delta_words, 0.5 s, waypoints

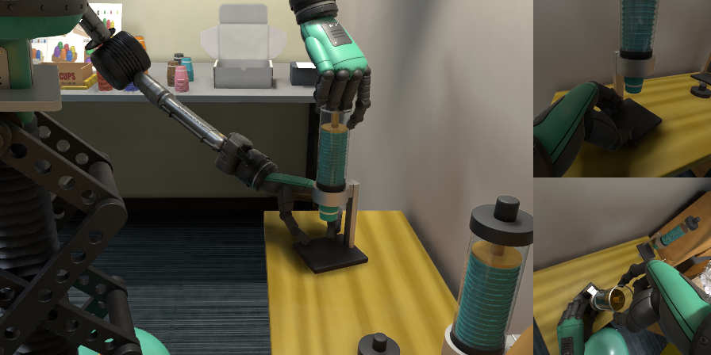R 107 207 728, -7 97 22, 57 21 -80, 24, tips 8 20 124, 20 74 125, 7 45 63, -10 43 56, -22 42 51. L 86 431 752, 24 71 -66, -95 31 -2, 27, tips 18 -33 122, 21 -74 126, 4 -75 125, -9 -77 120, -27 -78 109. Camera 456, 1 39 92, 100 -1 0

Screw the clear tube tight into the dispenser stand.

R right 4 down 2 cw 5 tipleft 1 close 15t523539486i500464487m500500500r500500500l501499501 L left 2 down 17 tipleft 2 open 13t497513503i500500500m500500500r497502502l500500500
